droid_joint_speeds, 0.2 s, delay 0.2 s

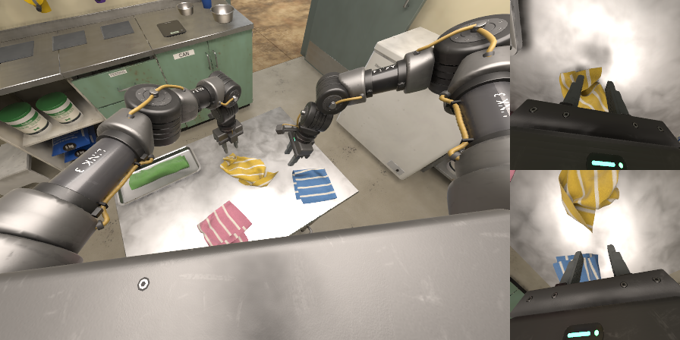R joints 95 32 -122 107 -48 -1 70, 486 -183 957, 0 21 -98, 100 3 1, 45. L joints 79 -10 -110 36 -72 10 -12, 600 45 903, -4 1 -100, 48 -87 -3, 40. Torso joints 856. Base. Head -7 60. Camera 116 2 1535, 49 -7 -87, -12 -99 1

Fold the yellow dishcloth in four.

[0.00, 0.00, 0.00, 0.00, 0.00, 0.00, 0.01, 0.59, -0.06, 0.04, 0.19, 0.01, -0.04, -0.22, 0.57, 0.63, 0.000, 0.000, 0.000, 0.00, 0.00, 0.00]
